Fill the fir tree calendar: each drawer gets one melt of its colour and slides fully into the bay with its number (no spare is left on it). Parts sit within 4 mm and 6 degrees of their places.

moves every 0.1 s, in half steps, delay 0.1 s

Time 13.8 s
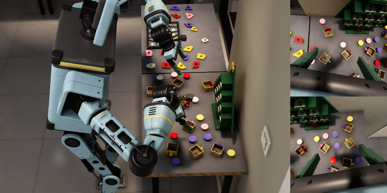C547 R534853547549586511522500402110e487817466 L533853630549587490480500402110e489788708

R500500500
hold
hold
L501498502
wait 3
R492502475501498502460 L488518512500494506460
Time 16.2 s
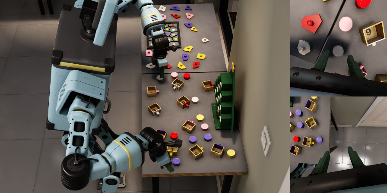C547 R513857490534593510528500404050e431794441 L506894658499600500527500404050e475803720

L496536502501500497500
R500500500 L496542500
L500534500
L500518500
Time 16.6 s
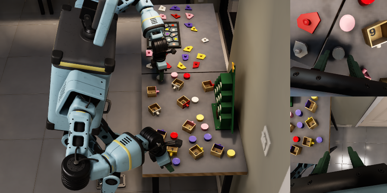C547 R513857490534593510528500404050e431794441 L505901658500600500527500404050e477807718

L500506500
hold
hold
L500500500500500500483
hold
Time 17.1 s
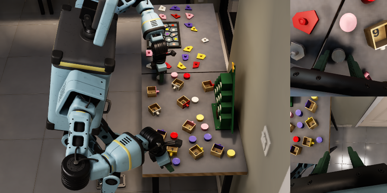C547 R513857490535593510528500404050e431794441 L505903658500600500527500404050e477808718

hold
hold
hold
hold
L502476499
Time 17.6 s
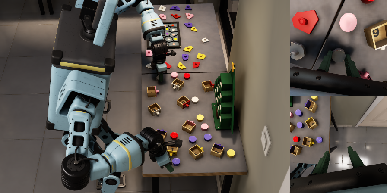C547 R513857490535593510528500404050e431794441 L505903658500600500527500404035e477808718

L504452498e496472506
L511444495500496500500
L523450488501492502500
L546468475501486502500
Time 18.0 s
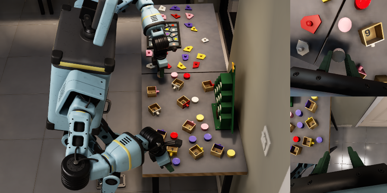C547 R513857490535593510528500404050e431794441 L508892657500600500530501405035e477802719

L568488461500480500500
L580500452498476501500
L580504452500474500500e559504445
L563502463500480500500e545502453
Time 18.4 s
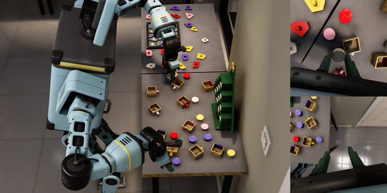C547 R513857490534593510528500404050e431794441 L524891647499600500546501411035e489803708

L542500476500486500500e528502469
L521500489
hold
L500500500499500498500
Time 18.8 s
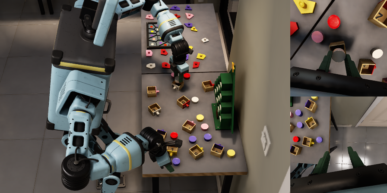C547 R513857490534593510528500404050e431794441 L530891644499600500551501414035e493804704

L500500500
L500502500
L500514500
L497526499
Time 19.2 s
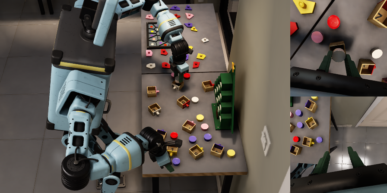C547 R513857490535593510528500404050e431794441 L530892644499600500551500414035e493804704

L497530499
L498526501
L500516500
L500506500
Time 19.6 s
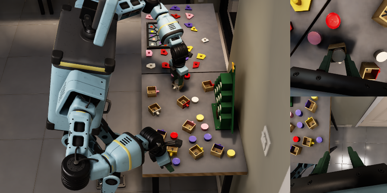C547 R513857490534593510528500404050e431794441 L529898644499600500551501414035e493807703

hold
L500500500500500500510
hold
hold
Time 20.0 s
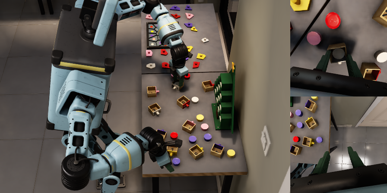C547 R513857490535593510528500404050e431794441 L529898644499600500551500414045e493807703

hold
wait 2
L500486500501498497500
L500476496502496495485
L498482490506492489500
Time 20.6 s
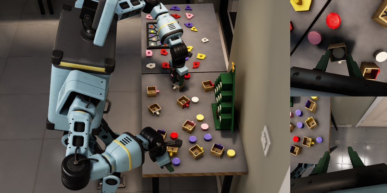C547 R513857490535593510528500404050e431794441 L529895644501600501553500415043e493806703

L492496486511488485500
L489504483516484480500e519498477
L488506481519482477500
L487504479519480477500
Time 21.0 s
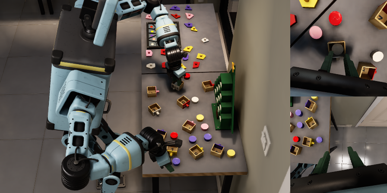C547 R513857490534593510528500404050e431794441 L527895640515598513562501421030e497806699

L485504480519480477500
L486502482521480478500
L484504483522480480500
L484504483522480480500
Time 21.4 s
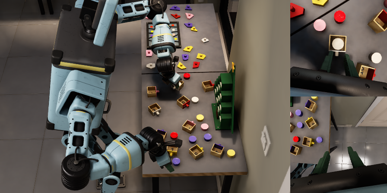C547 R513857490535593510528500404050e431794441 L524896636527591531573501432030e502810688

L485502485522482480500
L488500488518486486500
L492500490511490491500
L496500495507494495500e508502477
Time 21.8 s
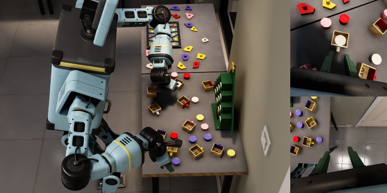C547 R513857490535593510528500404050e431794441 L521896633533583545580501440030e506815677

hold
L500500500
hold
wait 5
L505518511
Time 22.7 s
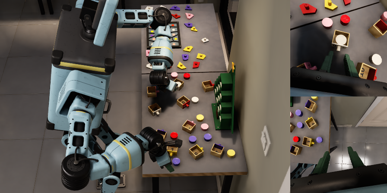C547 R513857490535593510528500404050e431794441 L521896633533582547581501441030e507815676

L510532520500502500500
L511534521
L511528517
L506518510
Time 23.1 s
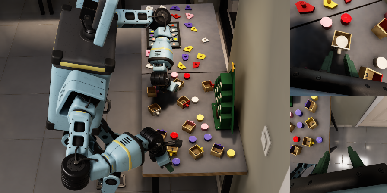C547 R513857490535593510528500404050e431794441 L523902637534582547580501440030e505818678

hold
hold
L500500500500500500477
hold
hold
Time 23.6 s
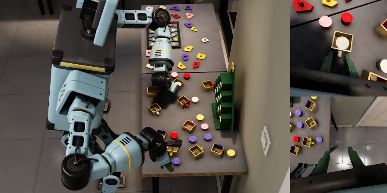C547 R513857490535593510528500404050e431794441 L524903638534582547580501440022e505818678

hold
hold
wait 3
L500478500
L501454497e506468508
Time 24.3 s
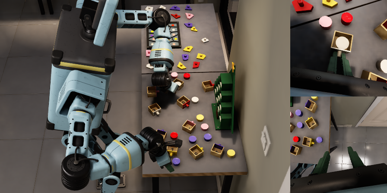C547 R513857490534593510528500404050e431794441 L523903638534582547580501440010e505817679

L506436493500504500500e508456508
L509432485500508500500e506456504
L516444472500514500500e508464492
L525464457500522500500e510474478
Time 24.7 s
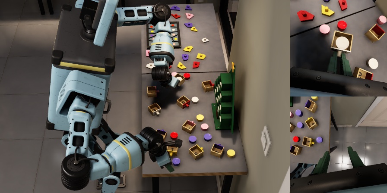C547 R513857490535593510528500404050e431794441 L525889635536582545578500437010e506808679

L533474445500532500500e514478470
L539470436500536500500e515474468
L537470433500536500500e514474466
L537470433500536500500e510474468
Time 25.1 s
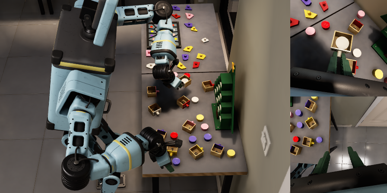C547 R513857490534593510528500404050e431794441 L533883623545582535561501420010e510803672

L538472435500538500500e507476471
L539470432499538498500e507476471
L537472433499536498500e506478474
L537470433500536500500e504478474
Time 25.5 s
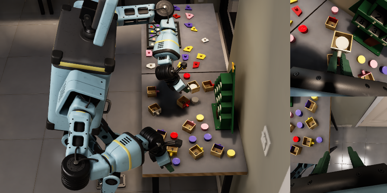C547 R513857490534593510528500404050e431794441 L541877608553582521536500407010e511798666

L535470433500536500500e503478477
L535472438500536500500e503482477
L539478447500530500500e503486481
L542482461500522500500
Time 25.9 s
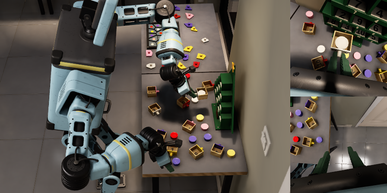C547 R513857490534593510528500404050e431794441 L549871594557582506510501400010e512794661

L540490477500512500500
L536496492
L521500498
L506500500
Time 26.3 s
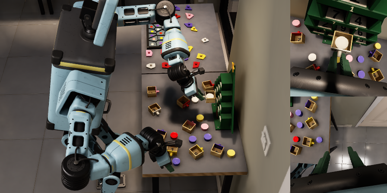C547 R513857490535593510528500404050e431794441 L557869589557582502502501400010e512794659

L500498500497502499500
hold
L499500503500500500500
L501500502
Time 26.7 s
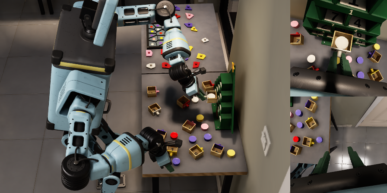C547 R513857490535593510528500404050e431794441 L557869589557582500501500400010e512794659

L507500501501498502500
L512500502502498504500
L516502502
L520500500501500502500
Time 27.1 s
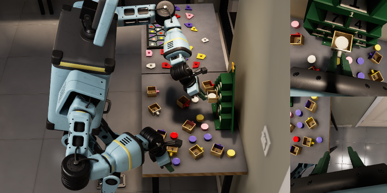C547 R513857490535593510528500404050e431794441 L559869590555583502502501400010e512794659

L528500499
L537500500e502498488
L539500501
L539500501
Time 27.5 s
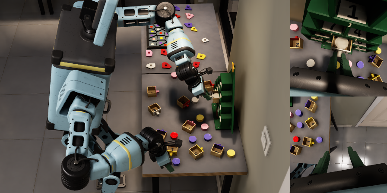C547 R513857490534593510528500404050e431794441 L566869590555584502502501400010e512795657

L530500500
L520500500
L511500500
L504500500500500500514
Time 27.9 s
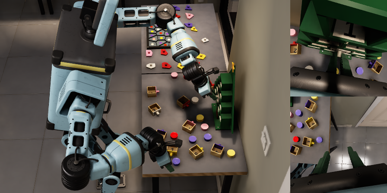C547 R513857490535593510528500404050e431794441 L571869590555584502502501400010e512796655

hold
hold
hold
hold
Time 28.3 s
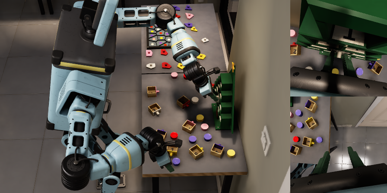C547 R513857490535593510528500404050e431794441 L572869590555584502502501400024e512796655

L497500499
hold
hold
hold
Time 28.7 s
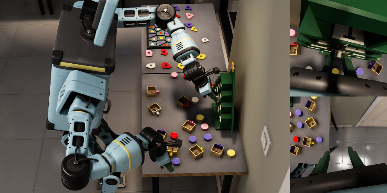C547 R513857490535593510528500404050e431794441 L572869590555584502502501400024e512796655

L480492500
L460488497500502500527
L460504486499506503500
L470528474499510507500e499508487
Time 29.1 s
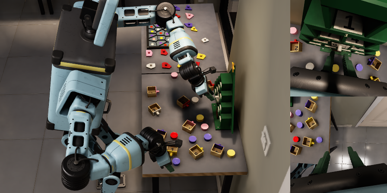C547 R513857490535593510528500404050e431794441 L565868589554584501500501400038e512795657

L478556457500516511500e500526470
L487576447501522513500e499546457
L486590445502524516500e499558451
L489578446502522514500e495554450
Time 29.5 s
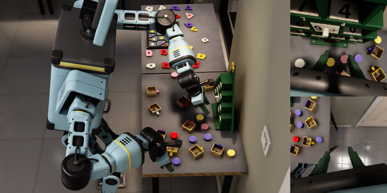C547 R513857490534593510528500404050e431794441 L561884578545589494485501401051e512803648

L489564459500518511500e493544457
L495542472500512506500e492530471
L498522486502506504500e496516484
hold
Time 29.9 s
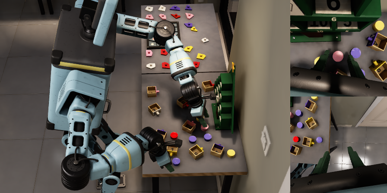C547 R513857490534593510528500404050e431794441 L560894571539592491476500403051e511811641

hold
hold
L499518503
L499536503
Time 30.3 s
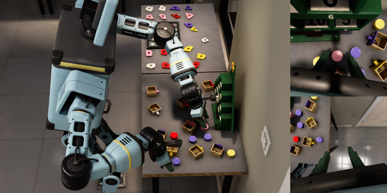C547 R513857490535593510528500404050e431794441 L560895571539592491476500403051e511812641

L498540501
L500532500
L500520500
hold
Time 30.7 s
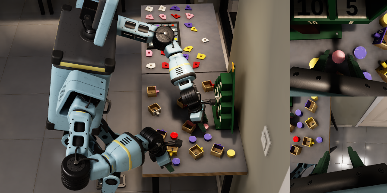C547 R513857490534593510528500404050e431794441 L560902572539592491476500403051e509817640

hold
L499500498500500500483
hold
hold
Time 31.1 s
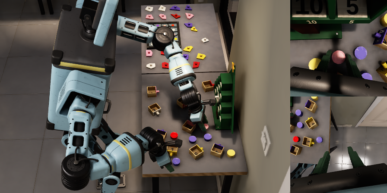C547 R513857490535593510528500404050e431794441 L560902572539592491476500403036e509817639

hold
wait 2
L500474500
L498450501e508462514
L491442499500506500500e510454520
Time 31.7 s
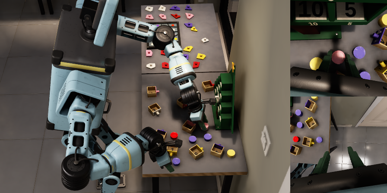C547 R513857490535593510528500404050e431794441 L560897571539592491476500403036e510813641

L478452500500512500500e508462525
L461472499500520500500
L447488498500528500500
L438500497500534500500
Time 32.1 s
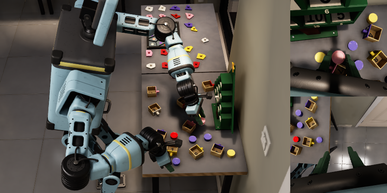C547 R513857490534593510528500404050e431794441 L551890571537592485462500408036e512807647

L439500499500534500500
L450502499501526502500e502488521
L465502499501518502500e502490510
L482500499500510500500
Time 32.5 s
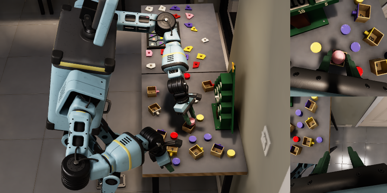C547 R513857490534593510528500404050e431794441 L541890571533592478444500417036e512805652

hold
hold
hold
L504514498
L506528498499500503500
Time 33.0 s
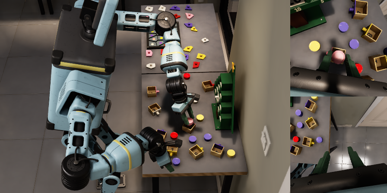C547 R513857490535593510528500404050e431794441 L540890571533591477443500418036e512806652

L506532498
L502526499500500500500
L500514500
hold
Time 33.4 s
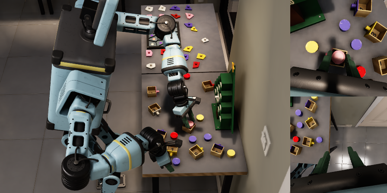C547 R513857490534593510528500404050e431794441 L541896571532592477443499418036e512810651

hold
L500500500500500500510
hold
hold
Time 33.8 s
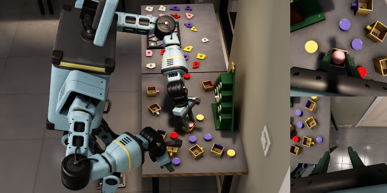C547 R513857490535593510528500404050e431794441 L541896571532592477443499418046e512810651

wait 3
L500498500
L500496500500500500517
L500496500
hold
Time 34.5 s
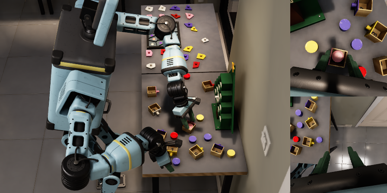C547 R513857490535593510528500404050e431794441 L541896571532592477443500418055e512809651

hold
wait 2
L494508502
L489516505
L491518504
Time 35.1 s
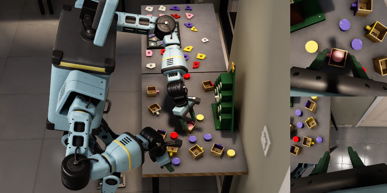C547 R513857490535593510528500404050e431794441 L540897571532592477443499418063e511810651

L497516503
Le500500494
L500504500
hold
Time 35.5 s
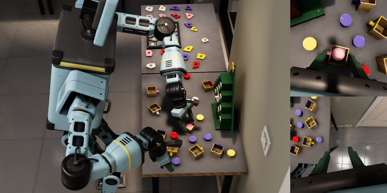C547 R513857490535593510528500404050e431794441 L539900572532592477443500418063e511811651

hold
hold
L500500500500500500481
hold
hold
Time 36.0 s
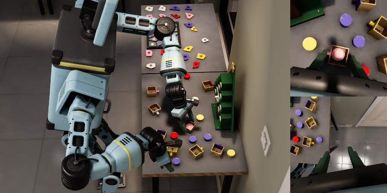C547 R513857490534593510528500404050e431794441 L539900571532592477443499418054e511811651

hold
hold
hold
L500478500
L500456500
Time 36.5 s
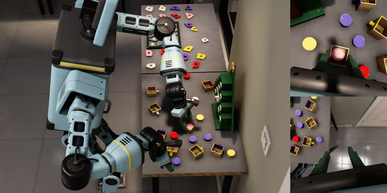C547 R513857490534593510528500404050e431794441 L539898571532592477443499418047e511810651

L500442500500498500500
L500444500500496500500
L502460499500490500500e504472498
L500480500500482500500
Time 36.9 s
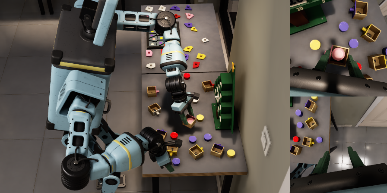C547 R513857490535593510528500404050e431794441 L539887571533592478446499416047e512803653

L500494500500474500500
L502498499500468500500
L500502500502466499500
L500504500502464499500
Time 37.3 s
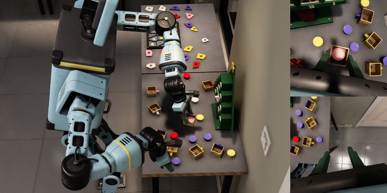C547 R513857490535593510528500404050e431794441 L539886571537592487466500406047e512804649

L500504500500464500500
L500504500499466498500e498506475
L500504500499468498500
L500508500500474500500
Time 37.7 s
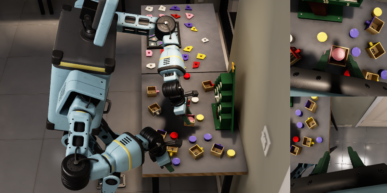C547 R513857490535593510528500404050e431794441 L539887572540591497492500400047e512806644

L497522499501482502500
L500536500500488500500
L500544500
L500546500e494524490
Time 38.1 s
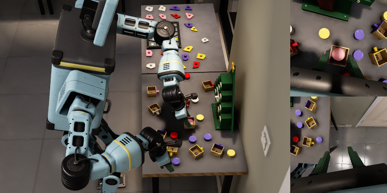C547 R513857490534593510528500404050e431794441 L539894571540592501502500400047e511812641

L501536502
L500522500
L498512501
L500504500500500500516
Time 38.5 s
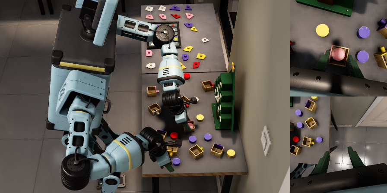C547 R513857490534593510528500404050e431794441 L539900571540592501502500400047e510815640

L500500500
hold
hold
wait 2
Le499508503
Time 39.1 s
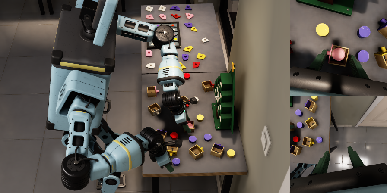C547 R513857490535593510528500404050e431794441 L539900571540592501502500400063e510815640

Le496526510
Le492538516
Le489542515
hold
